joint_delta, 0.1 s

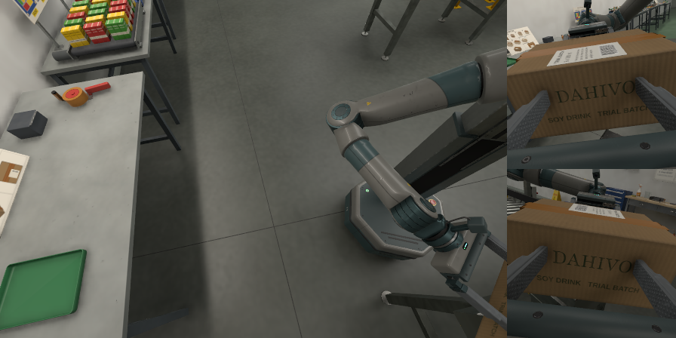R joints -1 59 -8 123 -65 35 -56, 528 -232 286, 49 86 -18, 87 -49 0, 128. L joints 70 18 -79 54 -28 83 -96, 636 -47 284, -49 -85 -18, -87 49 0, 128. Torso joints 806. Base. Camera 626 -762 840, -46 -15 -88, -23 97 -5

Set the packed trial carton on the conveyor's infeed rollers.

R521494479501488495512500 L498494499521501485504499 B504506512
